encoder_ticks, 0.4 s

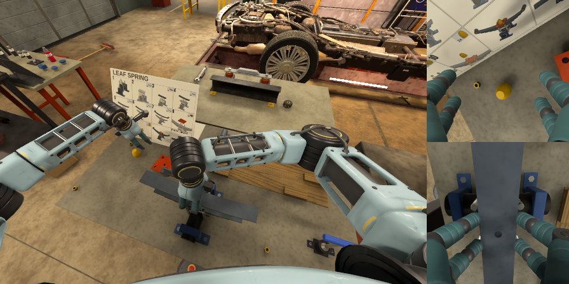R joints 68 14 -86 115 70 -98 123, 310 29 168, 0 0 -100, 91 -41 0, 36, tips 18 -26 130, 19 26 131, -19 26 131, -19 -26 131. L joints 61 46 -69 84 -125 69 -108, 611 269 137, 39 2 -92, -76 -56 -33, 94, tips 18 55 131, 19 -56 131, -19 -55 131, -19 55 131. Torso joints 775. Base. Head -6 52. Camera 131 -6 664, 61 -6 -79, -10 -100 0
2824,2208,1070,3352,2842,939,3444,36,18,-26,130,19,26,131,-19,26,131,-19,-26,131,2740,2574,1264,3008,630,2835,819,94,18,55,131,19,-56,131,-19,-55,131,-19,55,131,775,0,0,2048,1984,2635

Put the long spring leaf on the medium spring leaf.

2821,2203,1064,3345,2838,938,3444,21,18,-4,122,19,-9,115,-19,-8,115,-19,8,115,2739,2574,1264,3010,630,2835,820,94,18,55,131,19,-55,131,-19,-55,131,-19,56,131,775,0,0,2048,1982,2635
